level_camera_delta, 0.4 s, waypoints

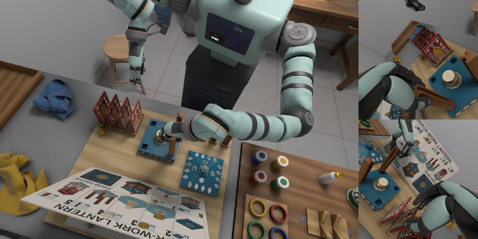R -98 505 451, 0 100 0, -18 0 -98, 30, tips 13 18 105, 18 60 105, 3 61 105. L 20 564 253, 0 100 0, 97 0 -23, 18, tips 13 -23 104, 18 -53 106, 3 -54 105. Base. Camera 1543, 6 87 50, 100 -7 0

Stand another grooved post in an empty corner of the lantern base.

R500500500500500500499t500501500i500500500m500499500 L498502500500504500485t501497499i500502499m501500500 B500500500
